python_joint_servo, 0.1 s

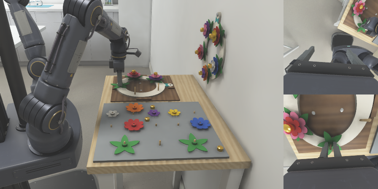R joints -39 38 5 93 -19 65 72, 388 58 30, 0 0 -100, -31 -95 0, 16. L joints -17 -11 -2 91 -20 104 10, 299 279 251, 0 0 -100, 0 -100 0, 110. Torso joints 401. Base. Camera 127 -875 473, 33 82 -47, 93 -37 1
right.servo_j([-0.679, 0.660, 0.085, 1.625, -0.337, 1.128, 1.255])
right.gripper.move(0.016)
left.servo_j([-0.291, -0.185, -0.035, 1.581, -0.356, 1.822, 0.181])
left.gripper.move(0.110)
torso.move(0.401)
base.move(0.000, 0.000, 0.000)

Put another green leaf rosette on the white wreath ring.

right.servo_j([-0.677, 0.662, 0.085, 1.622, -0.337, 1.131, 1.253])
right.gripper.move(0.023)
